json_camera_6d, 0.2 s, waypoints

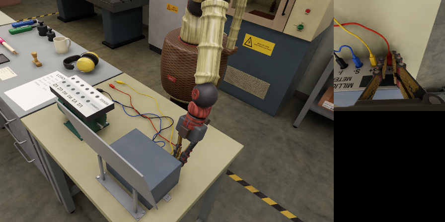R 38 186 864, -29 85 43, 71 50 -50, 13. Camera 757, 7 -76 -65
{"arm": {"position": [0.038, 0.186, 0.864], "rotation": [0.643, -0.156, 0.750, 0.707, 0.497, -0.503], "gripper": 0.013}}

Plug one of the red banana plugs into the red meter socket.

{"arm": {"position": [0.040, 0.185, 0.865], "rotation": [0.643, -0.157, 0.750, 0.708, 0.497, -0.502], "gripper": 0.028}}
